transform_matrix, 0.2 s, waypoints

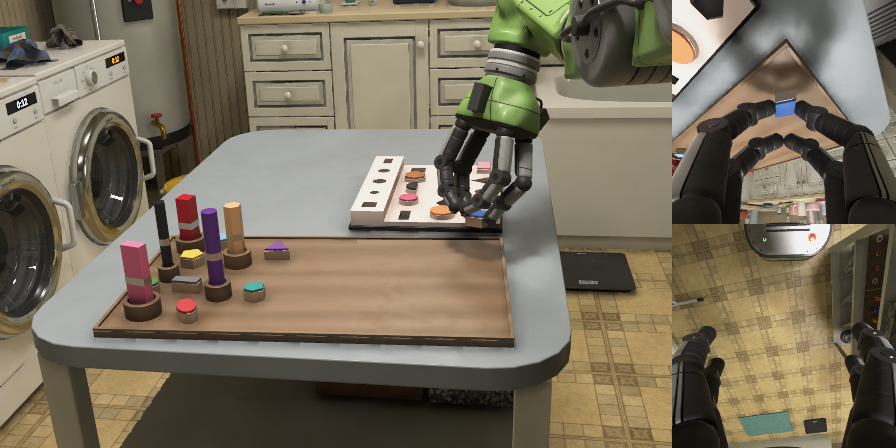R 388 -28 127, 0 0 -100, 0 100 0, 126, tips 18 -74 147, 18 74 147, -18 74 147, -18 -74 147. L 352 402 66, -37 21 -91, -50 -87 0, 15, tips 18 16 146, 18 -15 147, -18 -8 144, -18 8 144. Base. Camera -523 235 401, 87 33 -37, 34 -94 -5
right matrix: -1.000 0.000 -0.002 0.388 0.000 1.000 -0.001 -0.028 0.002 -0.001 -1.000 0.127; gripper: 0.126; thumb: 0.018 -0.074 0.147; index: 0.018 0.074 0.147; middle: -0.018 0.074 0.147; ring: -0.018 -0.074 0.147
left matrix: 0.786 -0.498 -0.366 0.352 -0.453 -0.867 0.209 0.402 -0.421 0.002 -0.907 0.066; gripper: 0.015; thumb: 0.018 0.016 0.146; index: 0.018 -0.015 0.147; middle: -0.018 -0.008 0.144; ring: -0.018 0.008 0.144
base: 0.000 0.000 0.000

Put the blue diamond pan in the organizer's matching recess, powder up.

right matrix: -1.000 0.000 -0.001 0.388 0.000 1.000 0.000 -0.029 0.001 0.000 -1.000 0.127
left matrix: 0.611 -0.738 -0.286 0.377 -0.671 -0.674 0.309 0.417 -0.421 0.003 -0.907 0.083; gripper: 0.001; thumb: 0.018 0.011 0.145; index: 0.018 -0.007 0.144; middle: -0.018 -0.007 0.143; ring: -0.018 0.007 0.144
